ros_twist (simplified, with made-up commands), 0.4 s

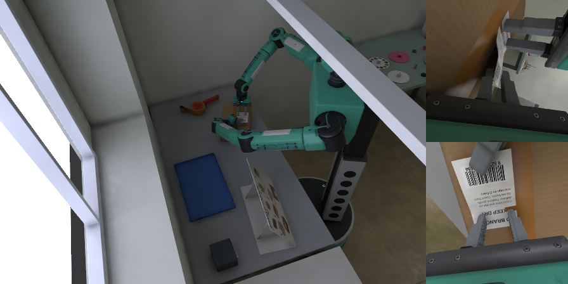R 538 -291 128, -1 14 -99, 100 6 0, 36. L 534 -205 137, -60 -68 -42, -28 -31 91, 14. Base. Camera 334 1258 1635, 18 -64 -75, -98 -17 -8

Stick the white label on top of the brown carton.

right_twist: {linear: {x: -0.001, y: 0.000, z: 0.002}, angular: {x: 0.00, y: 0.00, z: 0.00}}
right_gripper: {position: 0.036}
left_twist: {linear: {x: 0.032, y: 0.040, z: 0.017}, angular: {x: 0.00, y: 0.00, z: 0.00}}
left_gripper: {position: 0.014}
cmd_vel: {linear: {x: 0.000, y: 0.000}, angular: {z: 0.000}}
